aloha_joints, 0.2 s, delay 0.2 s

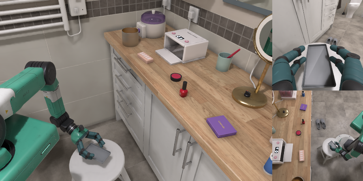R joints -106 94 86 117 -63 89, 161 368 533, 88 -16 -45, -18 -98 0, 68, tips 18 -42 147, 18 42 147, -18 43 146, -18 -43 146. Torso joints 722. Camera 578 -205 1423, -27 75 -60, 94 33 0
[-1.855, 1.639, 1.497, 2.037, -1.101, 1.560, 0.54, 0.018, -0.042, 0.147, 0.018, 0.042, 0.147, -0.018, 0.043, 0.146, -0.018, -0.043, 0.146, 0.722]

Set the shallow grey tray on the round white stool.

[-1.854, 1.695, 1.431, 2.037, -1.100, 1.553, 0.54, 0.018, -0.043, 0.147, 0.018, 0.042, 0.147, -0.018, 0.030, 0.145, -0.018, -0.029, 0.145, 0.723]
